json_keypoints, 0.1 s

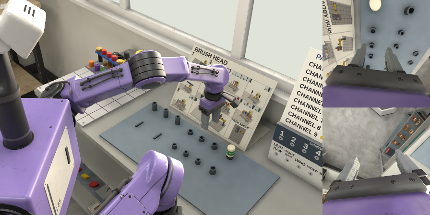R 380 -189 333, 0 0 -100, 0 100 0, 94. L 551 444 136, 0 0 -100, -71 -70 0, 49. Base. Camera 398 -591 1001, -3 79 -61, 100 3 0
{"right": {"points": [379.9, -188.7, 453.4, 380.1, -245.7, 333.4, 379.9, -131.7, 333.4]}, "left": {"points": [551.2, 444.2, 256.4, 526.2, 419.9, 136.4, 575.5, 468.6, 136.3]}, "base": [0.0, 0.0, 0.000]}

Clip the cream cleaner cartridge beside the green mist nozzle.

{"right": {"points": [379.8, -188.6, 453.4, 380.0, -245.5, 333.4, 379.8, -131.5, 333.5]}, "left": {"points": [591.0, 424.4, 238.2, 566.9, 400.2, 118.1, 616.3, 449.0, 118.4]}, "base": [-0.1, -0.1, 0.000]}
